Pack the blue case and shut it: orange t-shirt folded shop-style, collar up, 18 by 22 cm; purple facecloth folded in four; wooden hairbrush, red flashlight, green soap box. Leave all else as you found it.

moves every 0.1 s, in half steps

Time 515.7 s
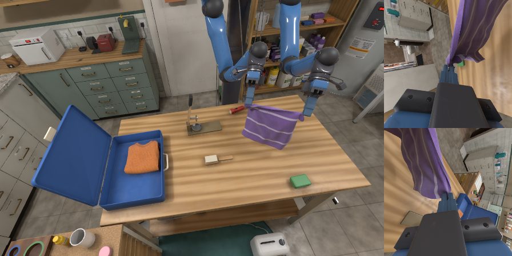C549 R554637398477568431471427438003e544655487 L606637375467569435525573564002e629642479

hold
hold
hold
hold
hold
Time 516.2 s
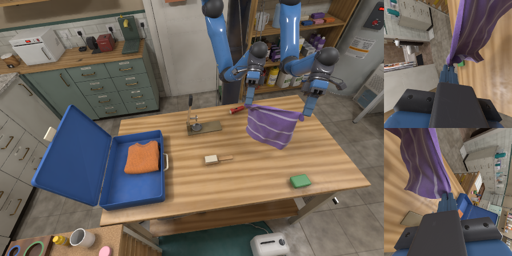C549 R554637398477568430471427438003e544655487 L606637376467569435525573564002e629642479

hold
hold
hold
hold
hold
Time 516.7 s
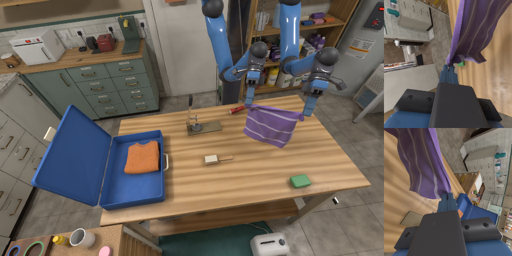C549 R554637398477568431471427438003e544655487 L606637375467569435525572564002e629642479

hold
hold
hold
hold
hold
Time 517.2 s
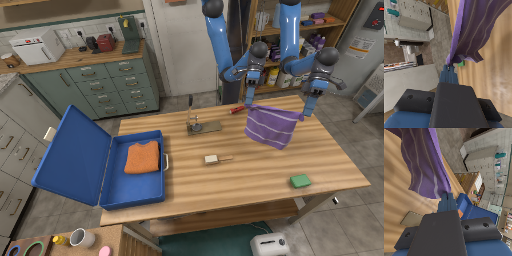C549 R554637397477568431471427438003e544655487 L606637375467569435525572564002e629642479

hold
hold
hold
hold
hold
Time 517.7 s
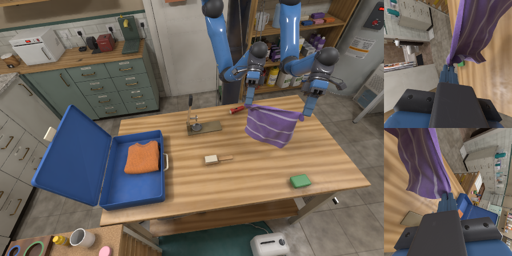C549 R554637397477568431471427438003e544655487 L606637375467569435525572564002e629642479

hold
hold
hold
hold
hold
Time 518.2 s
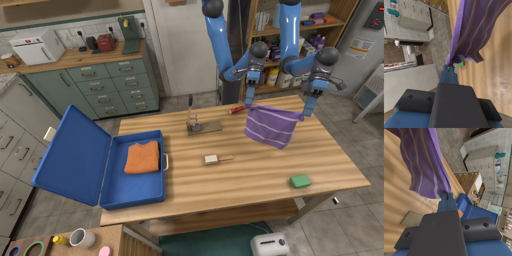C549 R554637397477568431471427438003e544655487 L606637375467569435525572564002e629642479

hold
hold
hold
hold
hold
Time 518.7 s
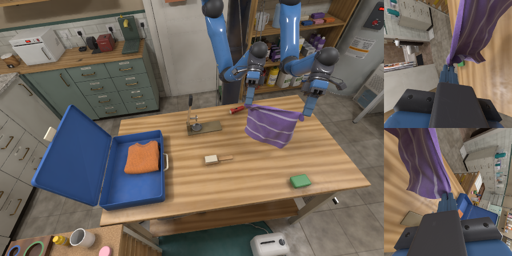C549 R554637397477568431471427438003e544655487 L606637375467569435525572564002e629642479

hold
hold
hold
hold
hold
R498494501e501492497 L506494499e502492499
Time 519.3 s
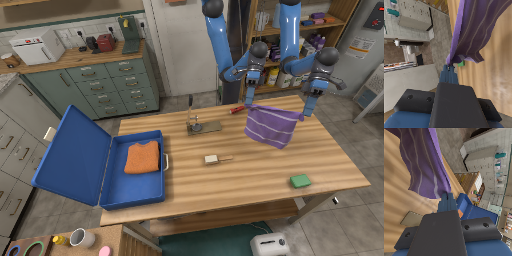C549 R554637397477568431471427438003e544655487 L606637375467569435525572564002e629642479

R498480501e501478497 L506480499e502478499
R497464502e501464497 L505464502e502464499
R497454502e502456495 L505452502e501456497
R497450504e503454494 L505448502e502454495
R497454502e503456496 L504454500e501456497
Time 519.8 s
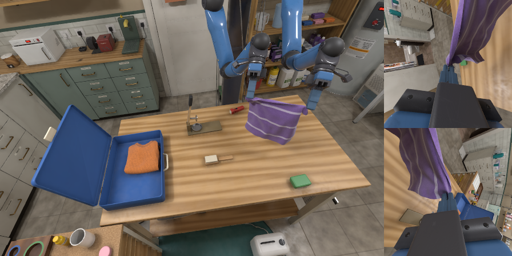C549 R554628397477568431471427438003e545646486 L606628375467569435525572564002e629633478

R498468501e499460503 L506466499e502462503
R498484501e497474506 L506484499e503474505
hold
hold
hold
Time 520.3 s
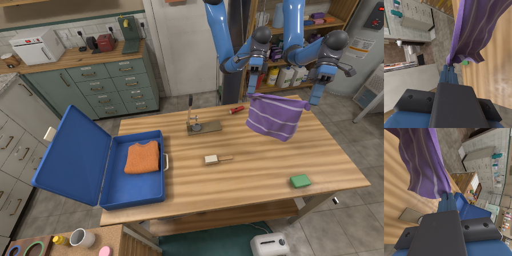C549 R554622398477568431471427438003e545640487 L606622376467569435525572564002e629627479

hold
hold
hold
hold
hold
hold
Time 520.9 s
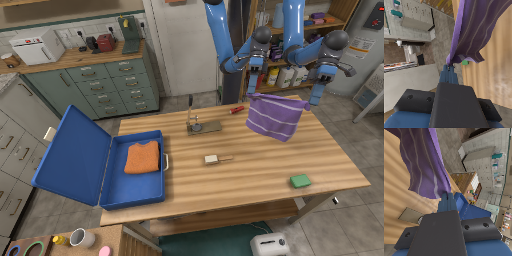C549 R554621398477568431471427438003e545640487 L606622375467569435525572564002e629627479

R514512513503500501500 L523510517500496500500
R532524523503498501500 L538522534500494500500
R537526532501498502500 L541526541500494500500
R534524536501496502500 L539524545502494499500
R528526542 L536526551501494497500
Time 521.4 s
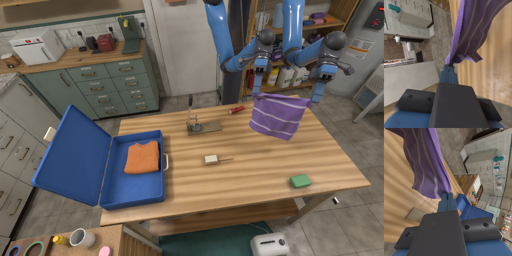C549 R561627404479569431474428436003e546643493 L614626384469569434523572565002e632634486

R522528547503498501500 L531528556501494497500
R519528554503496501500 L527528560502494499500
R517528559503496501500 L526528566502494499500
R517528564503496501500 L524528571502494499500
R517528566 L523528574
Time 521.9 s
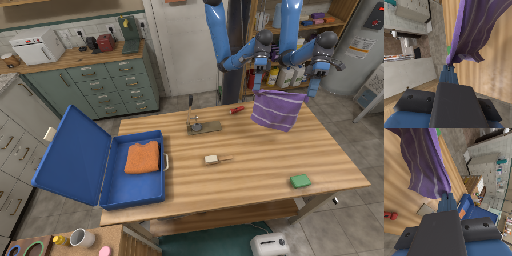C549 R567635420482570431476429434003e543648505 L621635402474570433520571567002e634643502

R514526566502498499500 L522526572502496499500
R512526562502498499500 L519524567502494499500
R510524554503498501500 L517524559
R508522546 L515522551
R507520537 L513520539
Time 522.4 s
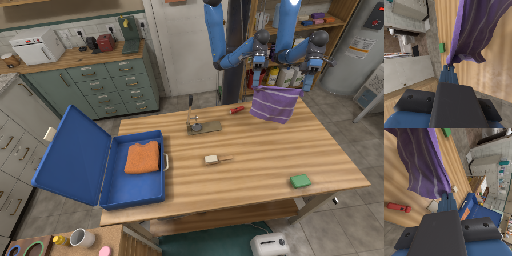C549 R571641435484570431477429433003e537651517 L625641419475570433519571568002e634650518

R507520528 L511518528
R506516522 L510514522
R504514519 L508512518
R502512515 L505510513
R500510509 L503510510
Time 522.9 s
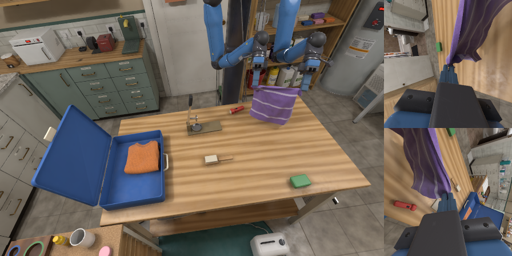C549 R572644440484571431477429433003e534652521 L626644424475570433519571568002e634651525

R498506505 L503506505500498500500
L504502503
hold
hold
R498502501501500502500
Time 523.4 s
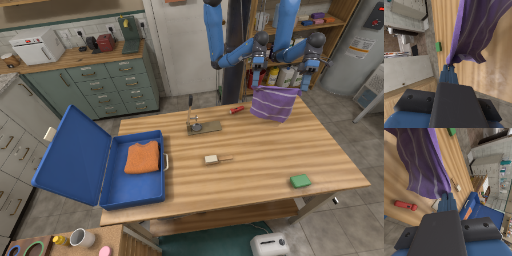C549 R572645440484571431477429433003e534652522 L626645424475570433519571568002e634652527

hold
hold
hold
hold
hold
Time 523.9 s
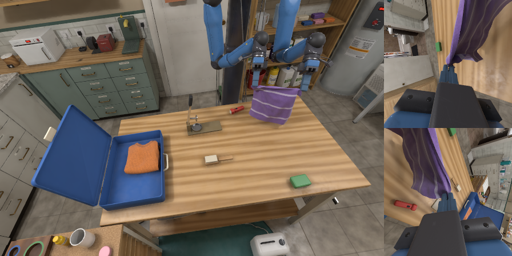C549 R572645440484571431478429433003e534652522 L626645424475570433519571568002e634652527

hold
hold
hold
hold
hold
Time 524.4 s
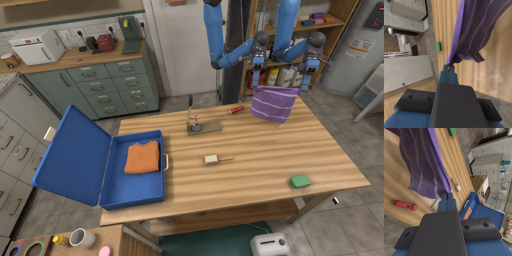C549 R572645440484571431478429433003e534652522 L626645424475570433519571568002e634652527

hold
hold
hold
hold
hold
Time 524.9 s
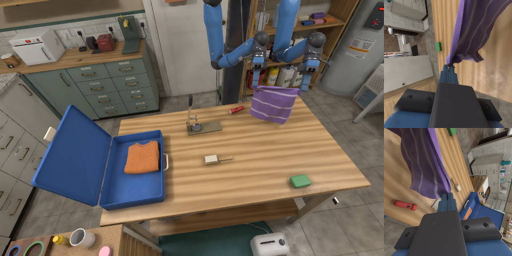C549 R572645440484571431478429433003e534652522 L626645424475570433519571568002e634652527

hold
hold
hold
hold
hold
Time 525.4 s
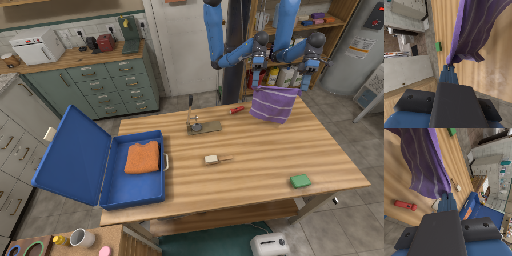C549 R572645440484571431478429433003e534652522 L626645424475570433519571568002e634652527

hold
hold
hold
hold
hold
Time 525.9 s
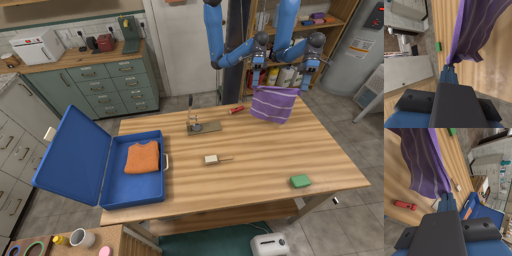C549 R572645440484571431478429433003e534652522 L626645424475570433519571568002e634652527

hold
hold
hold
hold
hold
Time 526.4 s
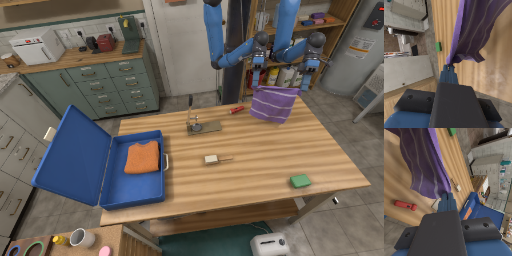C549 R572645440484571431478429433003e534652522 L626645424475570433519571568002e634652527

hold
hold
hold
hold
hold
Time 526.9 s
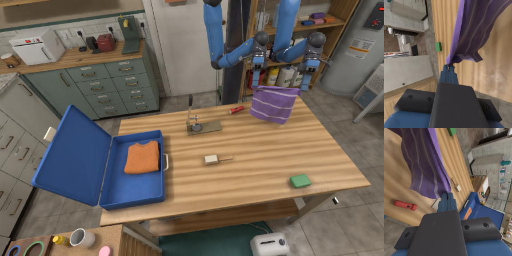C549 R572645440484571431478429433003e534652522 L626645424475570433519571568002e634652527

hold
hold
hold
hold
hold
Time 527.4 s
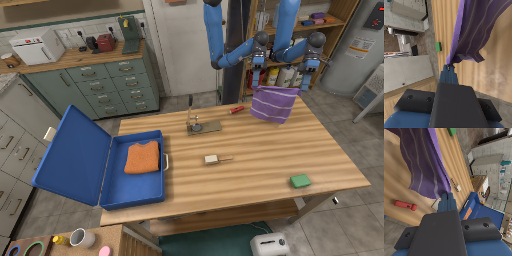C549 R572645440484571431478429433003e534652522 L626645424475570433519571568002e634652527

hold
hold
hold
hold
hold
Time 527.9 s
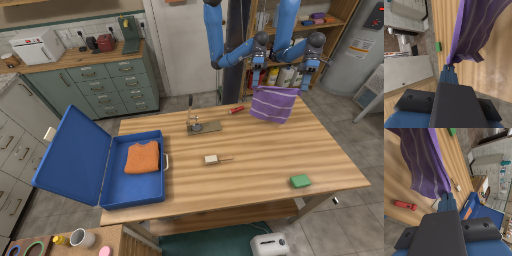C549 R572645440484571431478429433003e534652522 L626645424475570433519571568002e634652527

hold
hold
hold
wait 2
R501508497 L500508500
R503518494 L496516497
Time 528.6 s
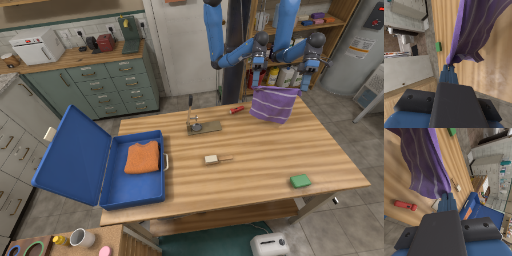C549 R572645440484571431478429433003e534652522 L626645424475570433519571568002e634652527

R502522492 L494522494
R500524488500498500500 L492524491
R497526483502498499500 L491524484503500501500
R494528478 L493526479504500500500
R492530470503500498500 L490530471504500500500
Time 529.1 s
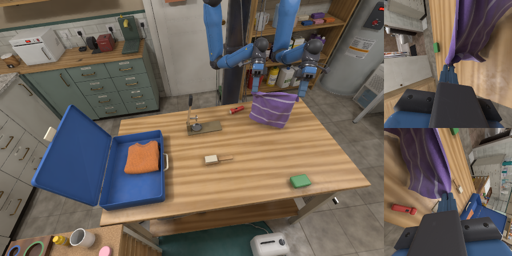C549 R572651436484571432478430432003e532652522 L624651421476571434518570569002e633652526

R489534465506498499500 L489534465506500499500
R489534460508498498500 L487534461505500497500
R488534459508500498500 L486534459505500497500
R488534459506500499500 L488534459506500499500
R487534461505500497500 L489534460506500499500
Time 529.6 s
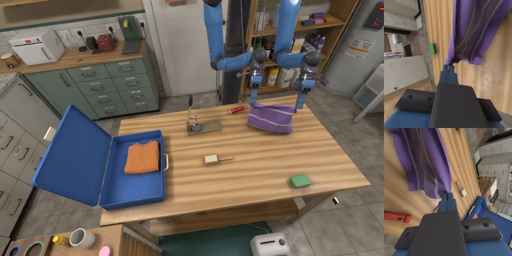C549 R569661426485576436477435428003e533652519 L621661410477575439520566573002e633650518

R487534461505500497500 L487534461505500497500
R489534460 L487534461505500497500
R489536460504500500500 L487536461504500500500
R487538461506498499500 L488536459504500500500
R486536459 L488536459503500498500
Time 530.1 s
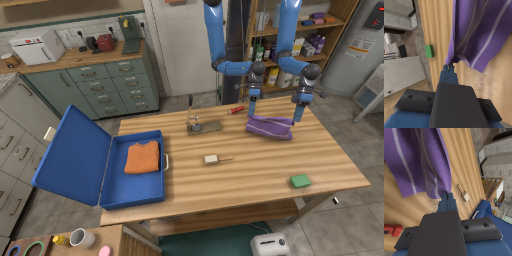C549 R566672413487579440477439424003e535651513 L617672398478579443520561577002e632646508

R489534460503500498500 L489536460503500498500
R488532463505500497500 L489532465503500498500
R489530465 L489530465505500497500
R490528466503500498500 L490528466505500497500
R491528468506500499500 L490526469504500500500
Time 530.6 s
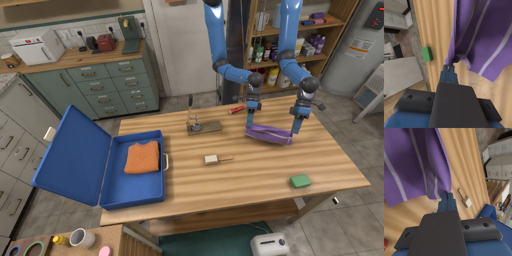C549 R563682403488582443476442422003e536649507 L614681387479582446522557579002e630642498

R490526469506500499500 L490526469504500500500
R490524471506500499500 L491526468505500497500
R490524471505500497500 L491524473505500497500
R491522475505500497500 L491520475506500499500
R494510485 L495510487
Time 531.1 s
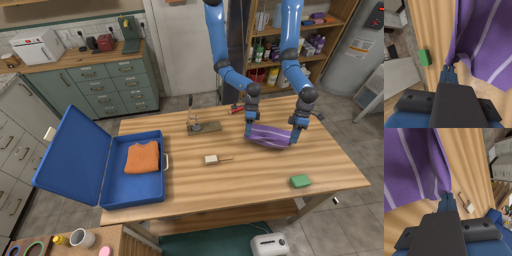C549 R560689394490585448475447419003e537647499 L612689379480585451522553582002e629635488

R498502497
R501498502 L501498502
hold
hold
hold
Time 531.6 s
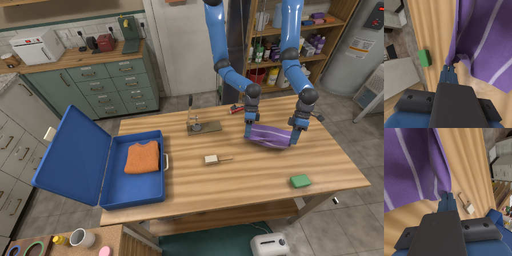C549 R560689394490585448475447419003e537647498 L611689379480585451522553582002e629634487

L501500497
hold
hold
hold
R497496486492500502500 L494496485492500502500
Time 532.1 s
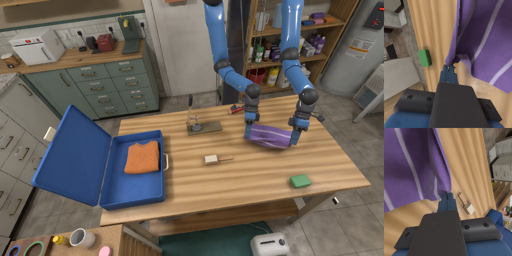C549 R560689394490585448475447419003e537647498 L612689378480585451522553582002e629634487

R493492467482500505500 L488494470482500505500
R490490462478500506500 L487492464478500506500
R489492465478502506500 L488492466478500506500
R493494479 L493494479
L499498494496500500500
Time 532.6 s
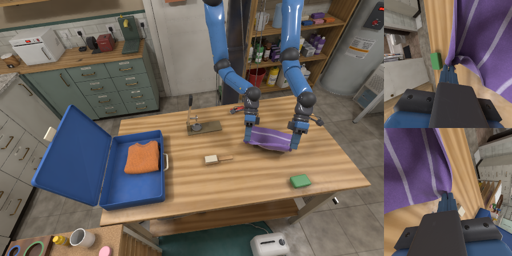C549 R557688385486575436477434428003e537647498 L609687370477575438520566573002e628633485

R501498502498500501500
L499500503498500501500
hold
hold
hold
R498504501 L501504502
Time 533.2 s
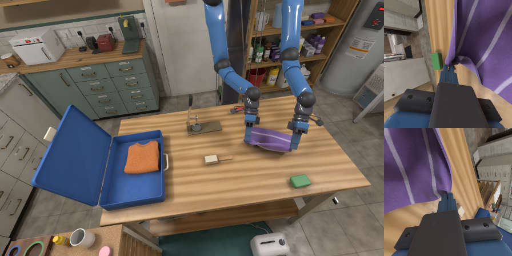C549 R558687385485575435477434429003e537647498 L609687370477574437519567572002e628633486

R498516501e498518501 L501516502e500516500
R500532500e500534500 L500532500e500534500
R500544500e500542500 L500544500e499542498
R499550498e500542500 L499548498e499540498
R500546500e498542501 L500546500e499540498
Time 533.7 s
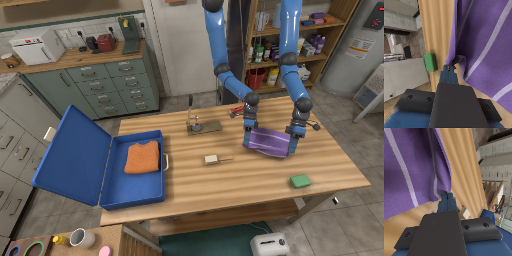C549 R557697385485575435477434429003e537655498 L609697370477574437519567572002e628641486

R500536500e500540500 L500536500e500540500
R501524502e500540500 L501524502e501540502
hold
hold
hold
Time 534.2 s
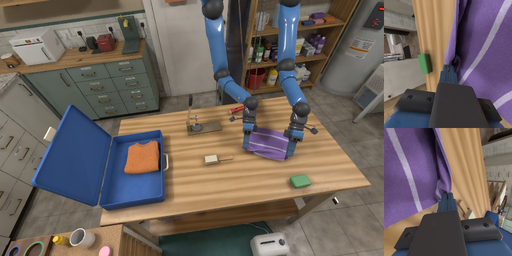C549 R557703385485575435477434429003e537662498 L609703370476574437519567572002e628649486

hold
hold
R495506487496500500500 L495506487496500500500
R490510474492500502500 L491512473494500501500
R490510469490500503500 L490512471494500501500
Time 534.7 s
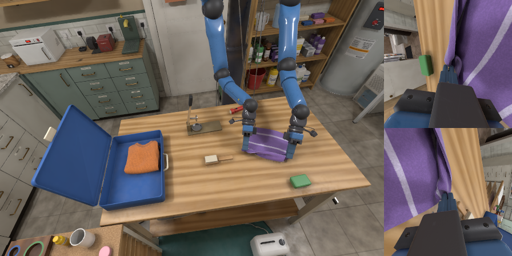C549 R556704382485572432478431431003e537662497 L607704366476572435519569570002e628647483

R490510474492500502500 L492508474494500501500
R492506482494500501500 L495506480495500503500
R495502487496500500510 L498502488497500502510
R498502492498500501504 L499500494497500499506
R500498496498500501514 L498498497497500499515
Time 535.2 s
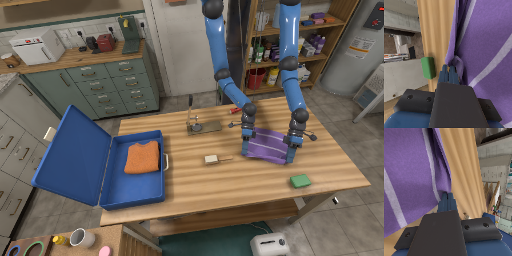C549 R555706377484569430478428434008e538660494 L606705362475569432518572567011e627642478

L498498497
R500498500500500500510 L499500498500500500512
R500496500 L500498500
R499496498500500500520 L500496500500500500518
R500496500 L501498502
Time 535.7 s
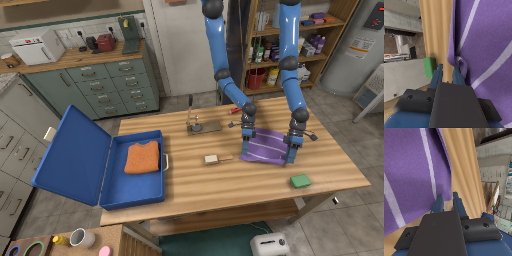C549 R554705377484569429478428434026e538660494 L606704361475569432518572567026e627642478

hold
R500498500
hold
hold
R499480503503498498500 L502482503506502499500
R501462506508498498500 L503464505510502497500
